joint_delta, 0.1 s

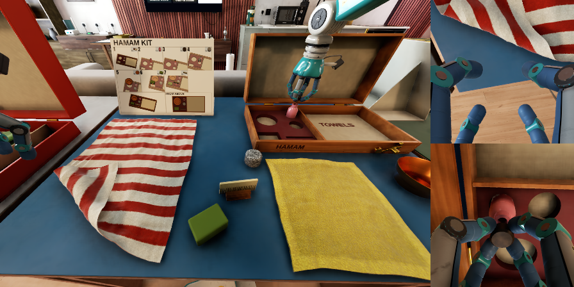R joints 83 50 -117 52 -55 58 65, 571 -430 102, 0 -1 -100, -53 85 -1, 18, tips 0 -17 123, 17 0 123, 0 14 123, -14 0 123. L joints 78 68 -88 126 -97 71 3, 360 251 171, 0 0 -100, 31 -95 0, 55, tips 0 34 123, 34 0 123, 0 -34 123, -34 0 123. Torso joints 484. Base. Head -14 42. Camera 158 -20 324, 72 -18 -67, -24 -97 0

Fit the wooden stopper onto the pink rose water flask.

R492496501496499493500485t500509496i485500492m500490496r513500494 L500500500500500500500501t500500500i500500500m500501500r500500500 B500500500
